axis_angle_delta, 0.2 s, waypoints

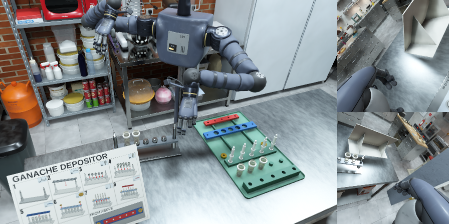R 379 -271 402, 0 0 -100, 100 0 0, 96, tips 15 -12 123, 21 106 124, 4 106 125, -13 107 122, -28 104 102. L 578 217 206, 1 1 -100, -97 -25 -1, 47, tips 15 -16 125, 24 -77 126, 7 -78 125, -10 -40 66, -21 -39 60. Base. Camera 1364 475 914, -74 -31 -60, -40 92 2

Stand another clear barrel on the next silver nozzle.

right position: 0.0 0.0 0.0; rotation: -0.94 -0.30 -0.17 0.1; thumb: 0.0 0.0 0.0
left position: -1.5 5.3 -0.4; rotation: 0.00 0.00 -1.00 2.0; middle: 0.0 0.0 0.0; ring: 0.0 0.0 -0.1; little: 0.0 -0.1 0.0
base: 0.0 0.0 0.0
